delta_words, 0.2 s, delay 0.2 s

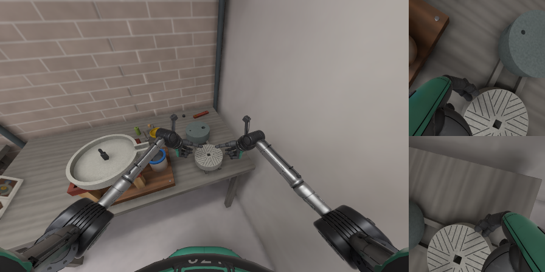R 96 547 457, -80 54 25, 60 74 29, 84, tips 15 -3 124, 24 97 125, 6 97 125, -10 40 66, -21 39 59. L -49 551 464, 82 54 18, 57 -75 -33, 84, tips 15 3 124, 24 -96 125, 6 -96 125, -10 -40 66, -22 -39 60. Base. Head 0 42. Camera 676, 0 70 71, 100 0 0

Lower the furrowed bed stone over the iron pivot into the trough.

R right 2 down 3 near 1 tipnear 1 cw 1 close 1t500500500i500500500m500500500r500500499l500500500 L right 0 tipaway 0 open 1t500501500i500500500m501500500r499500500l500500500 B500500500 E501500
